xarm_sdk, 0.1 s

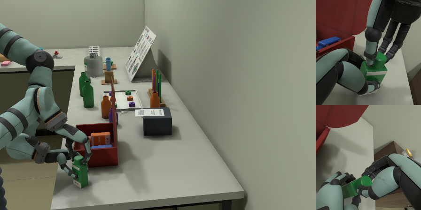R 464 -60 869, 1 3 -100, 96 -30 0, 19, tips 13 21 105, 19 52 105, 4 54 105. L 462 -62 823, 64 -59 -50, -68 -74 1, 23, tips 12 -22 105, 17 -57 106, 4 -58 105. Base. Camera 666 -1025 1383, 3 94 -34, 100 -3 0
right.set_servo_cartesian([463.7, -60.4, 869.1, 179.8, -1.6, 72.8])
right.set_gripper_position(199)
right.move_thumb(12.7, 21.4, 104.6)
right.move_index(18.7, 52.2, 105.4)
right.move_middle(3.7, 53.6, 105.2)
left.set_servo_cartesian([462.5, -62.1, 823.0, 179.3, -60.0, -42.0])
left.set_gripper_position(239)
left.move_thumb(12.0, -22.0, 104.6)
left.move_index(17.4, -56.7, 105.7)
left.move_middle(3.7, -57.8, 105.2)
base.move(0.0, 0.0, 0.0)

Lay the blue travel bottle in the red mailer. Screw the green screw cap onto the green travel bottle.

right.set_servo_cartesian([463.6, -60.6, 868.6, 179.7, -0.6, 65.3])
right.set_gripper_position(50)
right.move_thumb(13.7, 26.4, 103.6)
right.move_index(17.7, 48.2, 104.4)
right.move_middle(3.7, 51.6, 104.2)
left.set_servo_cartesian([462.6, -62.0, 822.3, 179.3, -59.9, -41.9])
left.set_gripper_position(79)
left.move_thumb(13.7, -42.3, 98.4)
left.move_index(16.9, -42.3, 101.4)
left.move_middle(3.8, -50.7, 102.9)
base.move(-0.1, -0.1, 0.0)
